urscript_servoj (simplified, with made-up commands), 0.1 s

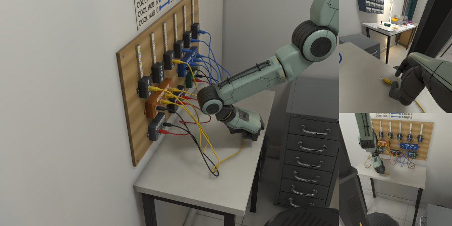R joints -48 11 56 -13 -109 -161, 330 141 28, 25 -33 -91, -80 -60 0, 7, tips 22 38 128, 24 75 131, 8 52 90, -13 49 79. Torso joints 821. Base. Camera -223 1052 780, 61 -59 -53, -72 -69 -6
servoj([-0.8292, 0.1937, 0.9791, -0.2328, -1.8984, -2.8057])
rq_move(239)
set_thumb([0.022, 0.038, 0.128])
set_index([0.024, 0.075, 0.131])
set_middle([0.008, 0.052, 0.090])
set_ring([-0.013, 0.049, 0.079])
set_torso([0.821])
set_base([0.000, 0.000, 0.0000])

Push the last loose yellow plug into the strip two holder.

servoj([-0.8281, 0.1939, 0.9794, -0.2313, -1.8974, -2.8065])
set_thumb([0.023, 0.038, 0.128])
set_index([0.024, 0.075, 0.130])
set_base([0.000, 0.000, -0.0005])
